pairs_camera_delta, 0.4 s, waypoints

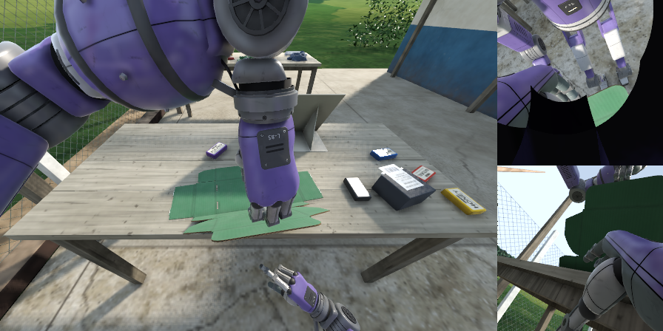R 57 334 496, -81 -11 57, -26 -80 -53, 72, tips 15 -12 123, 15 106 123, 6 44 74, -10 40 66. L 4 45 275, -11 41 91, -27 -89 36, 39, tips 15 -19 125, 21 -74 126, 4 -74 126, -12 -75 122. Base. Head 0 43. Camera 1291, 0 -73 -68

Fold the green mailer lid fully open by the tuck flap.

R: position x=+3 y=+34 z=+3 rotation rx=+0.0 ry=-0.6 rz=-0.3 grip=+1 thumb thumb_x=+0 thumb_y=+0 thumb_z=+0 index index_x=+0 index_y=+0 index_z=+1 middle middle_x=+0 middle_y=+0 middle_z=+1 ring ring_x=+0 ring_y=+0 ring_z=+0 | L: position x=+18 y=+46 z=-30 rotation rx=+6.0 ry=+6.0 rz=+7.7 grip=+1 thumb thumb_x=+0 thumb_y=+0 thumb_z=+0 index index_x=+0 index_y=+0 index_z=+0 middle middle_x=+0 middle_y=+0 middle_z=+0 ring ring_x=+0 ring_y=+0 ring_z=+0
